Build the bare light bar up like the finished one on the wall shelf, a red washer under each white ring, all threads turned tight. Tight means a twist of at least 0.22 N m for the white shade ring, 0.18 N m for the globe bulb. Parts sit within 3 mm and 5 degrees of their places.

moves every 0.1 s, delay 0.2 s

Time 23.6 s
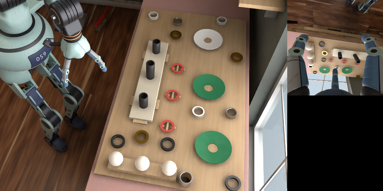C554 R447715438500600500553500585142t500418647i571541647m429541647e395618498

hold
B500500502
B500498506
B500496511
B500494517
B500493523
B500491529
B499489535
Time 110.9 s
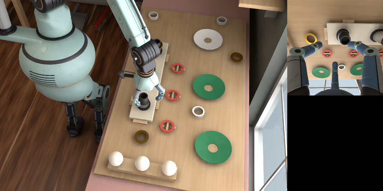C554 R503759434500600501565499576075t500454646i540523647m460523646e462637485

R494528453499500500500
R496535469
R498536484499500500500
R500527494
R500516499
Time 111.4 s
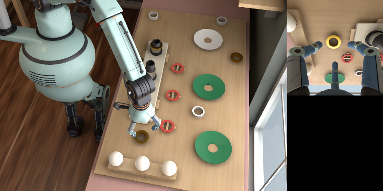C554 R500772410500600501564499577075t500454646i540523647m460523646e462652467

R500507500
hold
hold
hold
R500505501
R500511501
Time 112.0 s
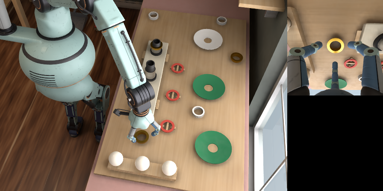C554 R499778409500600500564500577075t500454646i540523647m460523646e464657464

R500517501
R500520501
R500516500
R500510500
R500505500
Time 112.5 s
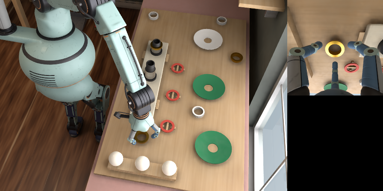C554 R499784410500600500564500577075t500454646i540523647m460523646e465661462

hold
R500500500
Rt500506500i495497500m505497500
Rt500512500i490494500m510494500
Rt500512500i490494500m510494500
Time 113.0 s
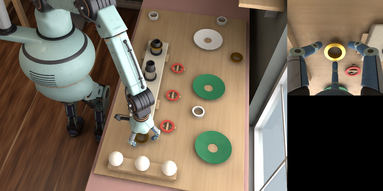C554 R500787410500600500564500577075t500454646i539523647m460523646e466663462

Rt500504499i494497499m506497499
Rt500515496i481489494m519490494
Rt500522492i472484487m528484488
Rt500522492m527485488
Rt500519493i475486489m524486490
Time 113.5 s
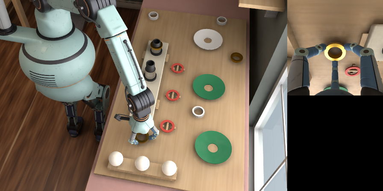C554 R500787410500600500564500577051t500466646i529517646m471517646e466663462

Rt500517494i477488490m521487491
Rt500515495i479489491m519488492
Rt500514495i480490492m518489493
R500499500t500513496i482490493m517490494
R500494501
R501487502
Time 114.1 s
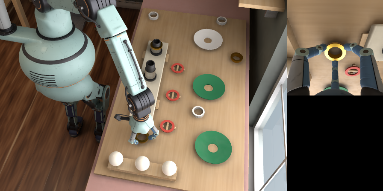C554 R500787410500600500564500577051t500467646i529516646m471517646e466663462

R504478509m516490494
R507471518i483491494
R512469530500501500500
R517468539
R518468543
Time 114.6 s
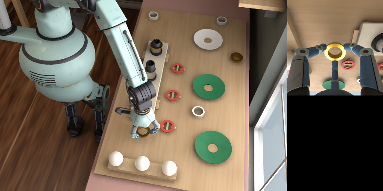C554 R501778414500600500564500577051t500467646i529516646m471516646e465656466

R518469543501501500500
R517472540
R514476535
R511486527
R508498519500501500500
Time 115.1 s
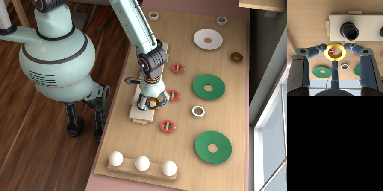C554 R510762436500600499565500576051t500467646i529517646m471516646e466641484

R505506510
R502508503
R500506501
hold
hold
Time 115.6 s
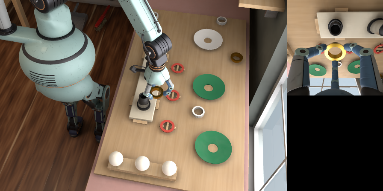C554 R514760445500600499566500575051t500467646i529517646m471516646e467639489

hold
R493501501
R485502502
R476502504
R471503505
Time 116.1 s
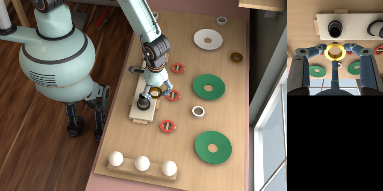C554 R512761445500600499566500575051t500467646i529517646m471516646e467639489

R477507504
R487511503
R494514501500500501500
R499515500t500513496i484490494m515489494
R500519500
